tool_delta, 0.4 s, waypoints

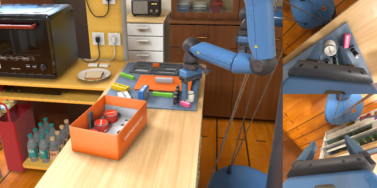R 504 587 1689, 0 100 0, -43 0 -90, 94. L 203 660 1429, 0 100 0, -83 0 -56, 52. Base. Camera 707, -1 42 91, 100 3 0

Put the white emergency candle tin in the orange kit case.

R500500500 L500500500500500500475 B500500500
